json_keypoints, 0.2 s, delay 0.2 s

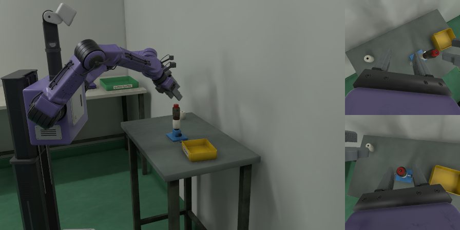R 574 100 1059, 51 41 -75, 64 -76 2, 48. L 574 252 1062, 62 -21 -75, -30 -95 2, 58. Base. Camera 567 -1525 1485, -1 95 -30, 100 0 -2
{"right": {"points": [512.6, 50.7, 1149.5, 551.7, 126.3, 1058.3, 595.6, 74.2, 1059.4]}, "left": {"points": [499.2, 277.3, 1152.8, 562.0, 214.8, 1062.9, 585.7, 289.1, 1061.7]}, "base": [0.0, 0.0, 0.000]}

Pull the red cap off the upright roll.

{"right": {"points": [515.6, 74.5, 1143.2, 558.8, 147.1, 1051.4, 598.5, 91.7, 1051.6]}, "left": {"points": [517.3, 257.1, 1117.6, 579.6, 200.5, 1023.6, 599.0, 276.1, 1023.3]}}
